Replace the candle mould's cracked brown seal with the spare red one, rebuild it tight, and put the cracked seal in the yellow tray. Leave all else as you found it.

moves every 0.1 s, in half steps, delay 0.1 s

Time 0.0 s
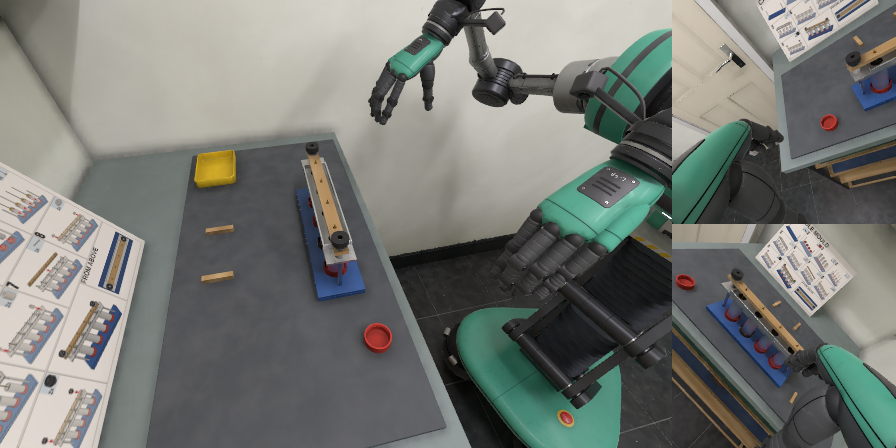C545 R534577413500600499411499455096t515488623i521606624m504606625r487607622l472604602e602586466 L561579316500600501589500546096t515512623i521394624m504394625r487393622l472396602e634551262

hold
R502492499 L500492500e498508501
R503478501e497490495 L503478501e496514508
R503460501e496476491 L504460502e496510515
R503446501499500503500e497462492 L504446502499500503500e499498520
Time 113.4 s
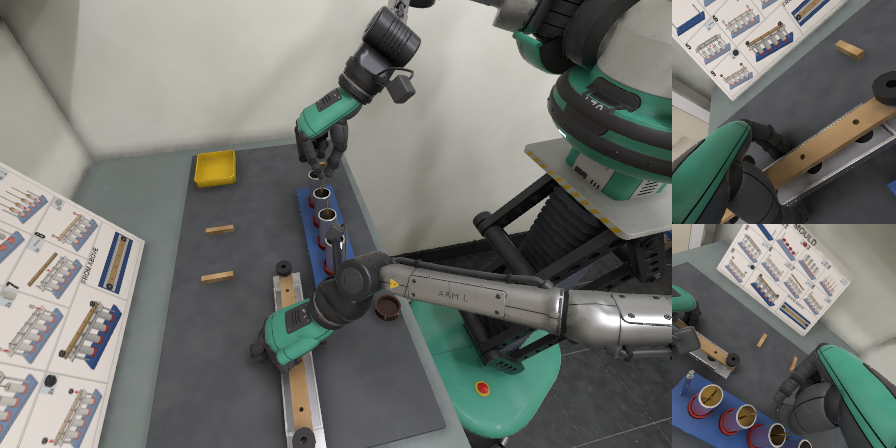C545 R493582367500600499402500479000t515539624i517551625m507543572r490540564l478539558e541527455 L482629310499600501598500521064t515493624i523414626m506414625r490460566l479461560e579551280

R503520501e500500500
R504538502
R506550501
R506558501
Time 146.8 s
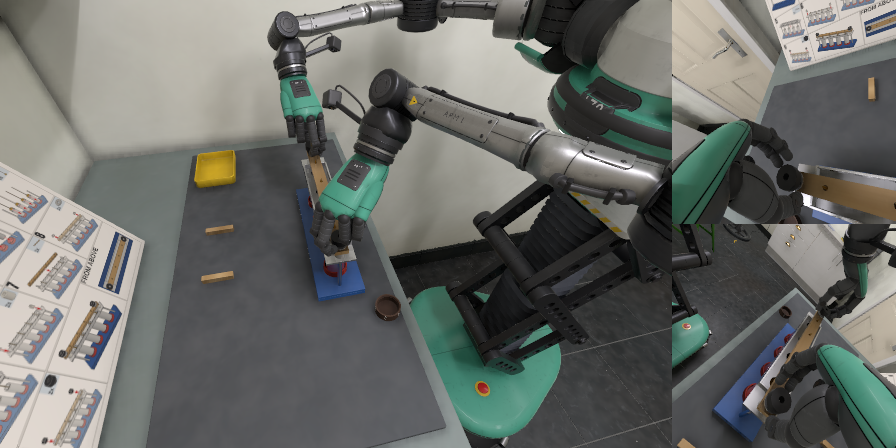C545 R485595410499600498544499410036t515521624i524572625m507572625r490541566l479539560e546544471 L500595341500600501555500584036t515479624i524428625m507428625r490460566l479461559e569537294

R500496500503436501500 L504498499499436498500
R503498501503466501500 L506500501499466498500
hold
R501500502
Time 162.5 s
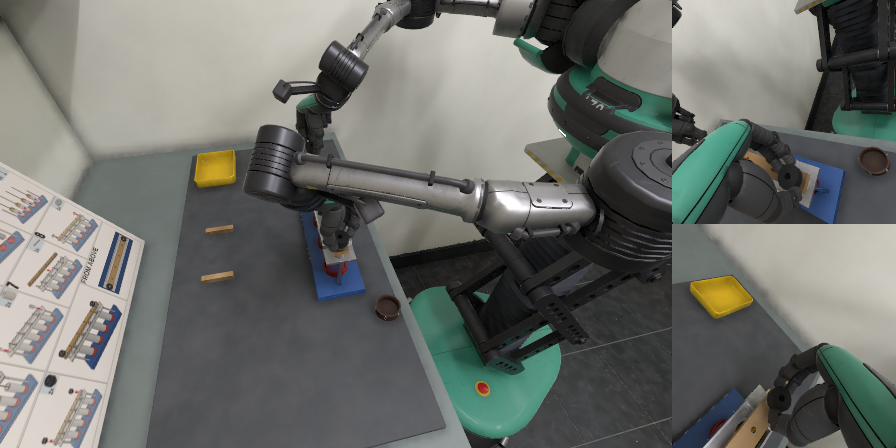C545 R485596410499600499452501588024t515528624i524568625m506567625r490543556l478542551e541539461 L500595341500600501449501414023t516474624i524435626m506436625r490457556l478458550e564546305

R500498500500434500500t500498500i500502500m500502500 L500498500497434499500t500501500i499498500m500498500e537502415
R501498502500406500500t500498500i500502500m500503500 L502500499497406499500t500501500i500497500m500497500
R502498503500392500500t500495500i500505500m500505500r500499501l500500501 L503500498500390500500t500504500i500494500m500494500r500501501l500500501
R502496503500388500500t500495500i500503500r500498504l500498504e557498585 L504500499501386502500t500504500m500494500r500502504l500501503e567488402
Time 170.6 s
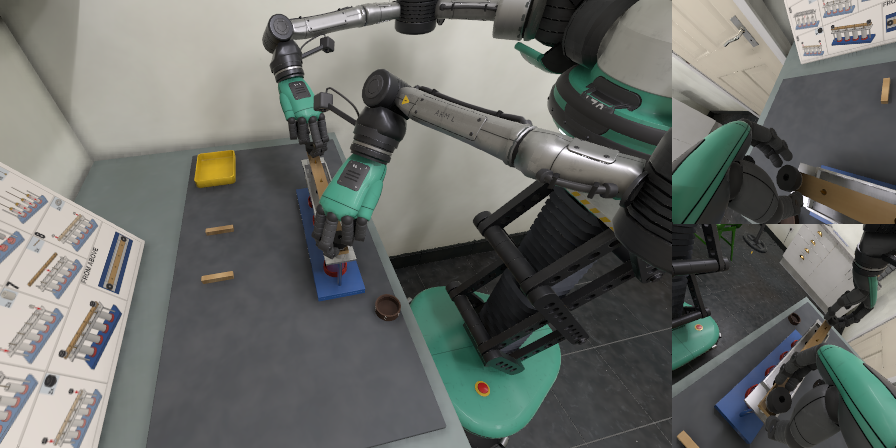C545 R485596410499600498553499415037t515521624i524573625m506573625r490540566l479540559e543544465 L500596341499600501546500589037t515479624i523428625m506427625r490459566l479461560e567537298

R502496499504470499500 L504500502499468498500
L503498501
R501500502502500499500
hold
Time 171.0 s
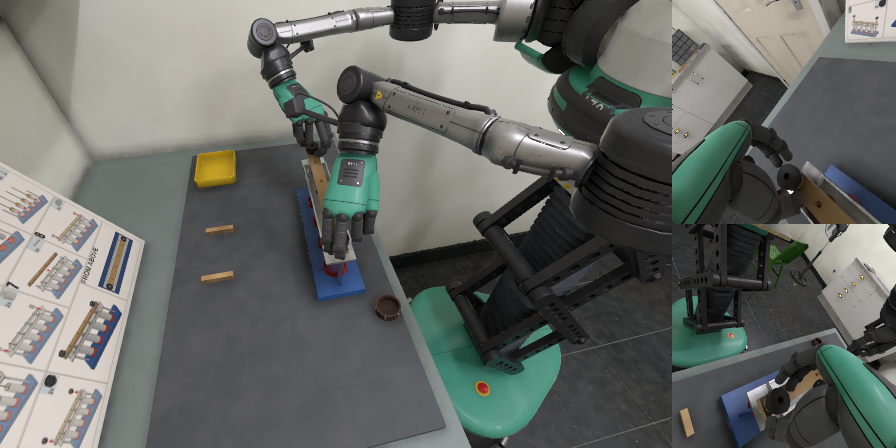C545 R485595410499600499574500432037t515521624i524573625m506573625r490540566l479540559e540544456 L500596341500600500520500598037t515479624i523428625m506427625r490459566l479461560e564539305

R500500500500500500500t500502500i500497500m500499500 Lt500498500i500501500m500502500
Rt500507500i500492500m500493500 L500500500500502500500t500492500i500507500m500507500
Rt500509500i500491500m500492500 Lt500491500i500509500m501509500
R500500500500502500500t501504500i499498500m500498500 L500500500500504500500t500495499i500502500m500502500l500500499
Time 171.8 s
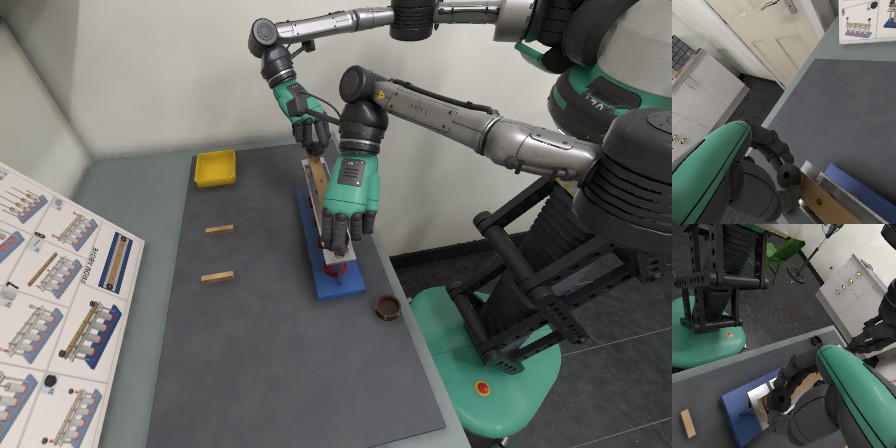C545 R485596410500600499570500429023t514528624i524566625m506566624r490540564l479540558e540544457 L500596341501600500526500597023t516472624i524434625m506434624r490460564l479461558e564539304

R503498498500582500500l501501498 L501498497500596500500i499508498r500500497
R504498499500596500500r500500497l501501498 L502498499500612500500t501483495m500507498r500500497l500500498
R504498499498600501500m500493498l500501498e557492592 L500498500503616501500r500500497l500500498e554490408
R502498499497602499500t506517495i498492498r500501497l500500498 L500498500503618501500l500500498
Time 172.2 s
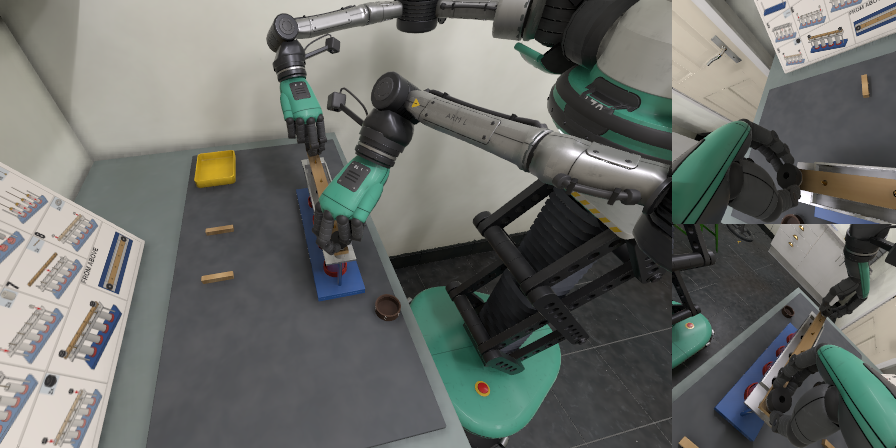C545 R485596410500600500528500404022t512528624i524565625m506565624r490540560l479540555e547544472 L500596341501600499574500567022t515472624i523435625m506434624r490460560l479460555e570536291

R502498499497600499500 L500498500503618501500
R502498499498594501500t507518495r500501498l500501498 L500500500501612502500r499499498l500499498e547504447
R502498499498588501500 L498500501503604501500
R502498499498580501500 L498498501503592501500e523500477
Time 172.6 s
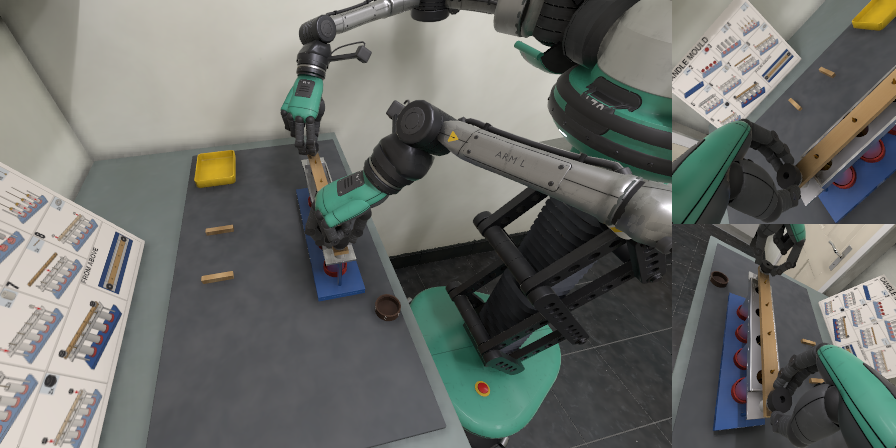C545 R485596411500600500462500407022t511528624i524565625m506565625r490541558l479541553e557541486 L500596341501600499600499494022t516472624i523435625m506435624r490459558l479460552e581536277

R502498499498568501500t509517495r499501499l500500499 L499498503503578501500r500498499l500499499
R498496501501548502500e506486506 L498498504503556501500
R498498501500526500500 L498498504503530501500
R498498501
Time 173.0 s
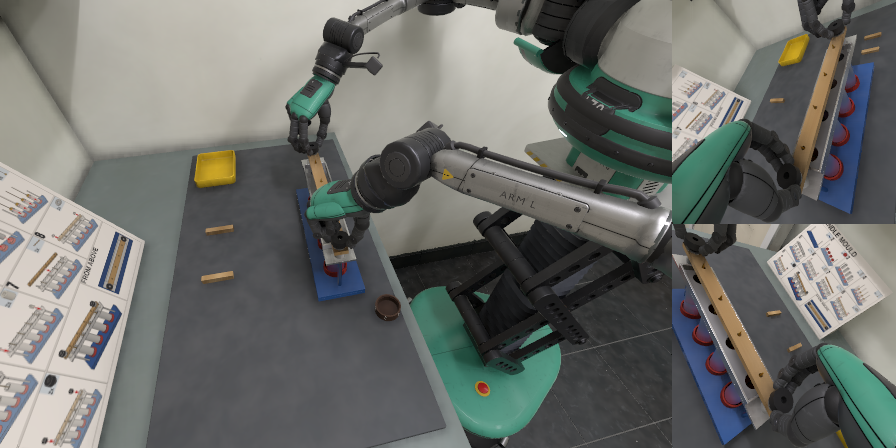C545 R485595410499600499425499434022t512529624i524564625m506566625r490542556l478542551e560538489 L500596341501600500583499444022t517472624i523435625m506435624r490458556l478459551e584537274

hold
hold
Rm500491496r500501499
R498498501500504500500 L499498503500502500500t498482495m500505498
R498498501500520500500 L501498504500520500500
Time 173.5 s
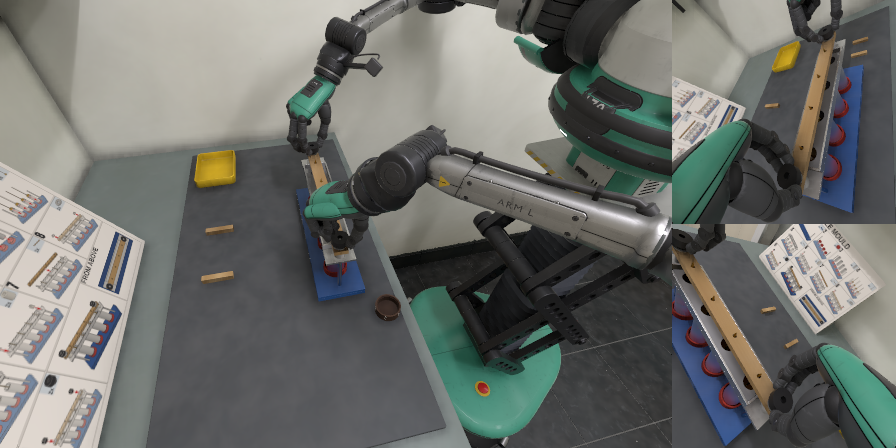C545 R485595410500600499423499437022t513528624i524564625m506566625r490542556l478542551e560538489 L500596341501600501580500440022t517472624i523435625m506436624r490457556l478458551e584538274

R498498501500538500500 L501498504500538500500
R499498503500552500500 L501498504500550500500
R499496503501552502500 L501498504500552500500
R499496503501536502500 L501498504500536500500t497482494
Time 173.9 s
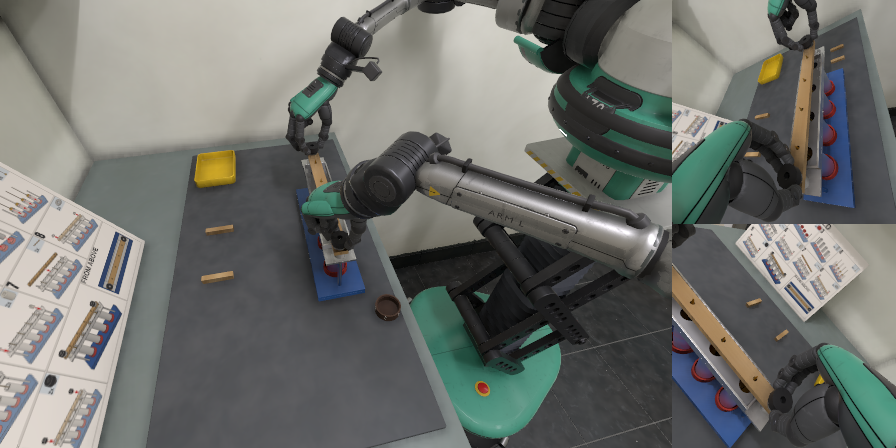C545 R485595410500600499411499454022t513528624i524564625m506566625r490543556l478542551e559538488 L500596341501600500566500425022t517472624i523435625m506436624r490457556l478458551e583540275

hold
Rt508517495m499491497 L501498504500504500500
R499498503500502500500
Lt496482494
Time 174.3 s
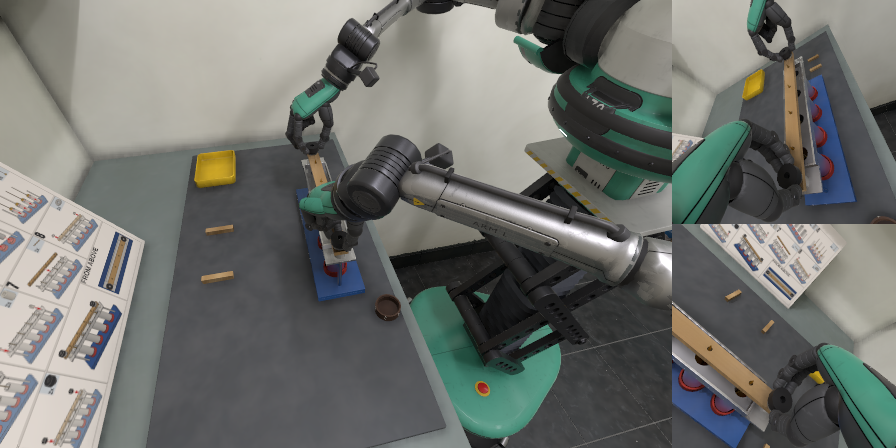C545 R485595410499600499405499469022t513528624i524564625m506566625r490543556l478542551e558538487 L500596341500600500554500416022t517472624i523435625m506436624r490457556l478458551e582543276

hold
R499498503500512500500 L501498504500512500500
R499498503500530500500e491492489 L501498504500530500500
R500498500500546500500 L501498504499546498500
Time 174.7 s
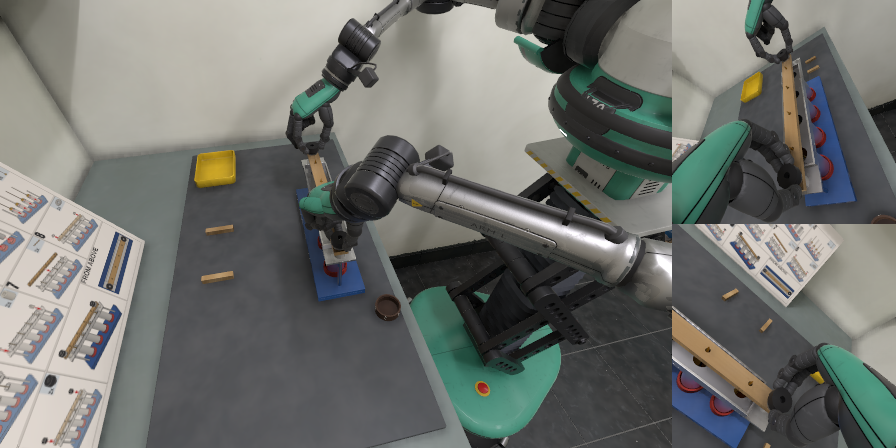C545 R485595410499600499404499473022t514528624i524564625m506566625r490543556l478542551e558538487 L500596341500600500550500413022t517472624i523435625m506436624r490457556l478458551e582543276

R500498500500554500500 L501498504499554498500t495483494
R501498502500546500500 L501498504500546500500
hold
R501498502500508500500
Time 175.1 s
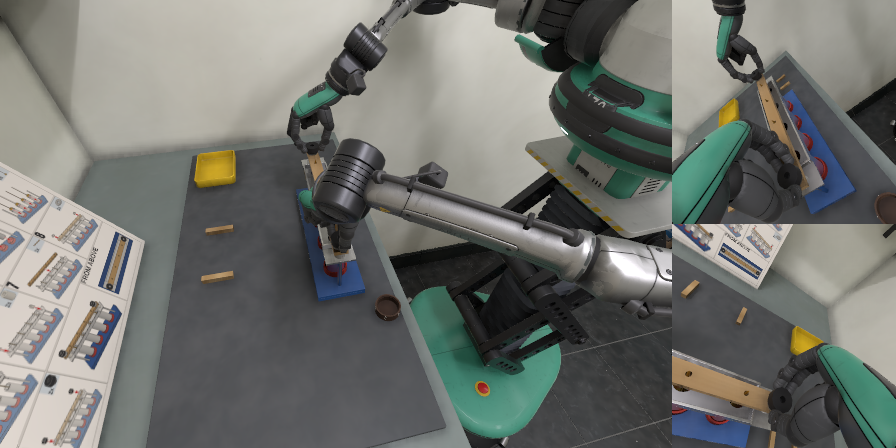C545 R485595410499600499400499504022t514528624i524564625m506566625r490543556l478542551e555537483 L500596341500600500521500402022t517472624i523435625m506436624r490457556l478458551e577545282

hold
L502498506499502498500
Lt494483494i500507498
hold
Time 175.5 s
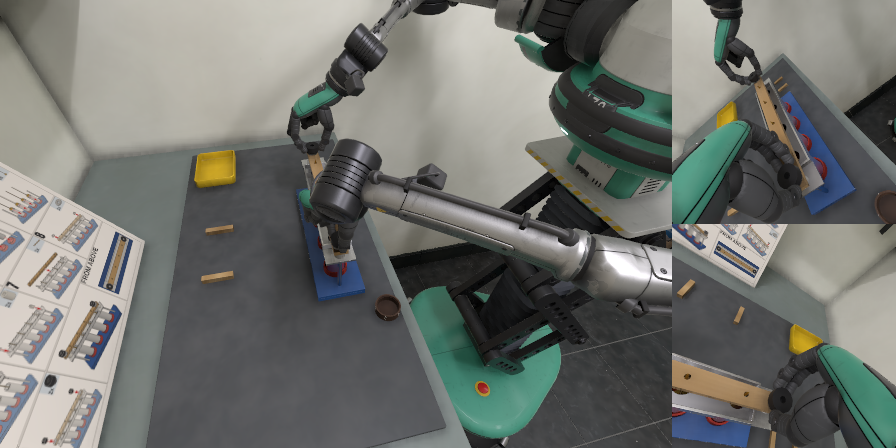C545 R485595410499600499400499505022t514528624i524564625m506566625r490543556l478542551e554537483 L500596341501600500520500402022t517472624i523435625m506436624r490457556l478458551e577546282

hold
hold
R501498504
Lt493482495m501504499
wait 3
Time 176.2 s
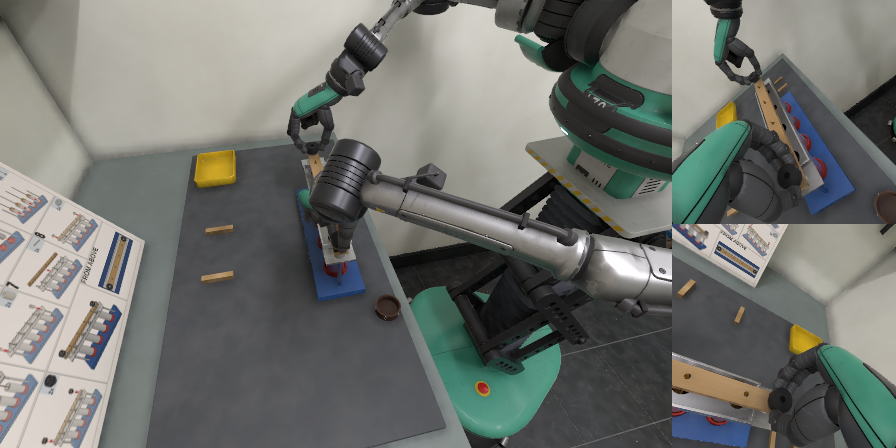C545 R485595410499600499400499505022t514528624i524564625m506566625r490543556l478542551e554537483 L500596341501600500520500402022t516472624i524435625m506436625r490457556l478458551e577546282

R502498503500522500500 L501498504500520500500
R502498503500542500500t509517495m500491496e479494476 L501498504500540500500
R501498502500554500500 L502498506500554500500e465500545
R501498504500554500500 L503498505499554498500
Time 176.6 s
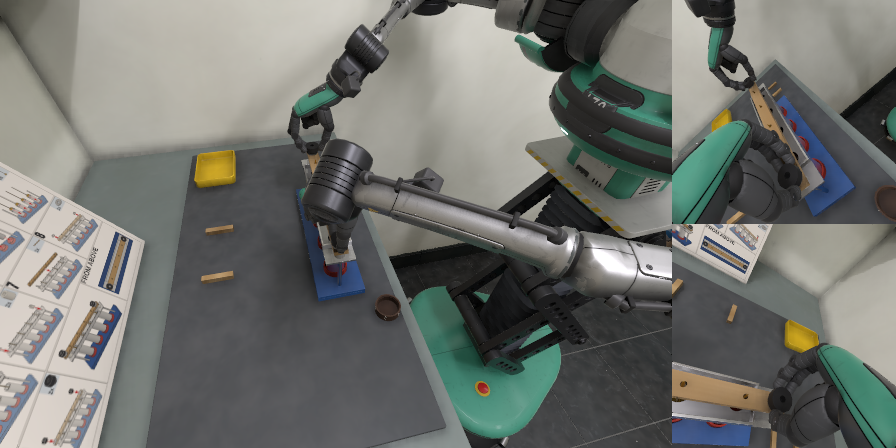C545 R485595410499600499401499517022t516529624i524565625m506567625r490543556l478542551e552537481 L500596341500600501508501400022t516472624i524435625m506435625r490457556l478458551e575546285

R502496506500538500500t502515495m499488495 L503494505499538498500
Rt498512496
R506498508502506499500 Lt500485495i498509497m500504498
Rt497513496i499496499
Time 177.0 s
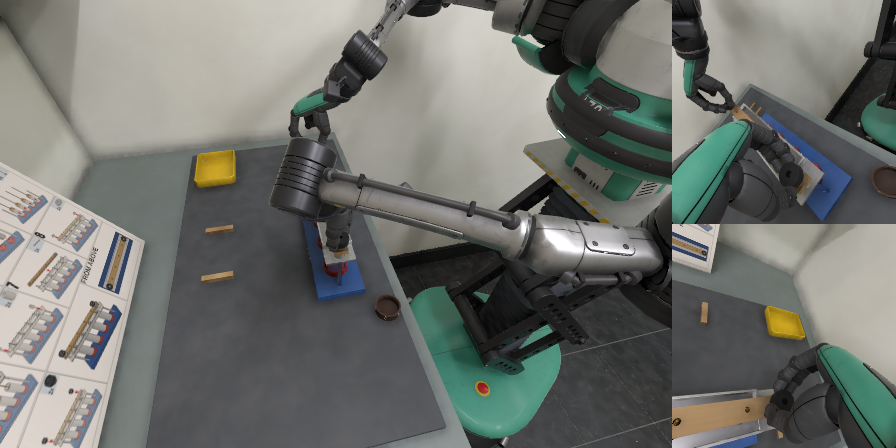C545 R485595409499600499408499540018t521531623i523562624m506567625r490543556l478542551e549536475 L499596341501600501483501401020t511471624i524434625m506436625r490457556l478458551e570546292

Lt502485495
L505498504497504499500
Rt497513496 L505496504497518499500
L507496503499538498500t503484496i499509498
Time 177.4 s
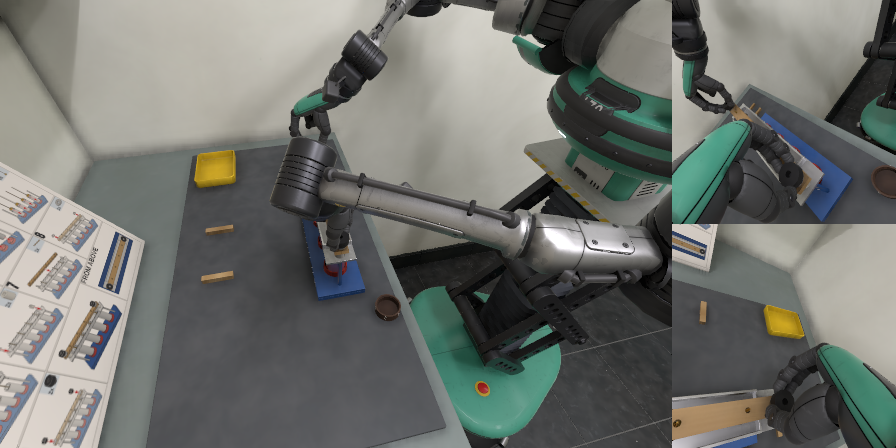C545 R485595409499600499409499541018t520531623i523562625m506567625r490543556l478542551e548536475 L499596341500600501482501402021t511471623i524434625m506436624r490457556l478458551e570546292

Rt496513496 L507496503499552498500
L507496503499554498500
Rt495513496i500497499 L507498503497538499500
hold
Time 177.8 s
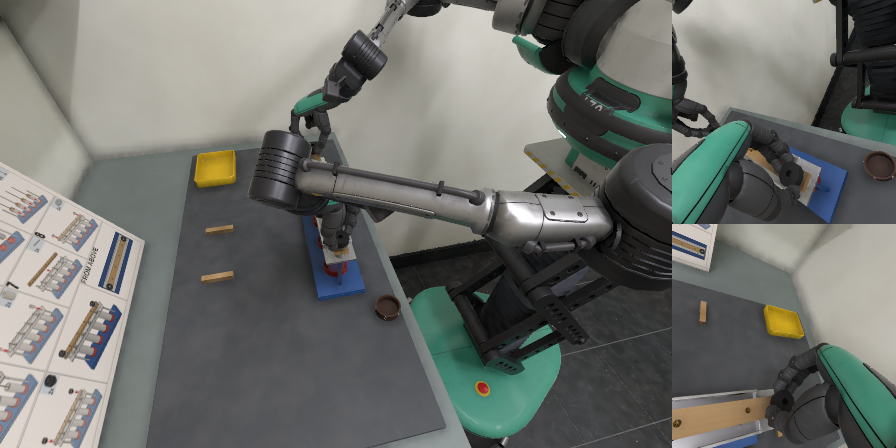C545 R485595409499600499409499541019t519531623i523562625m506567625r490543556l478542551e548536475 L499595341500600501455501411022t515471624i524433625m506436624r490457556l478458551e565545303

Rt494513496m500488495
hold
hold
R504498509t496508498i500499500m500493498 L507496500t500490497i499507498m500502499
